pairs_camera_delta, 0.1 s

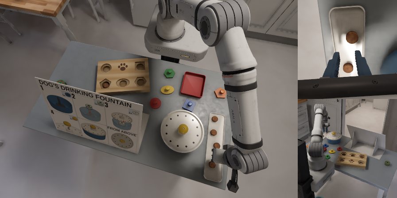R 290 246 650, 4 36 93, -98 -17 11, 30. Base. Camera 761, -5 -36 -93

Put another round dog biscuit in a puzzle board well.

position x=-3 y=+3 z=-1 rotation rx=-0.1 ry=-0.2 rz=-0.5
